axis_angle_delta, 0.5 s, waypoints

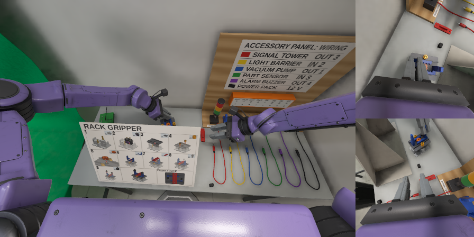R 401 -146 987, 15 69 -71, 98 -21 0, 28. L 517 62 935, 13 -54 -83, -97 -23 -1, 9. Base. Head 1 58. Camera 120 2 1537, 54 1 -84, 3 -100 0

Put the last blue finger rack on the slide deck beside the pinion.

right position: 0.0 0.0 0.0
left position: 0.0 0.0 -0.5; gripper: 0.0
base: 0.0 0.0 0.0
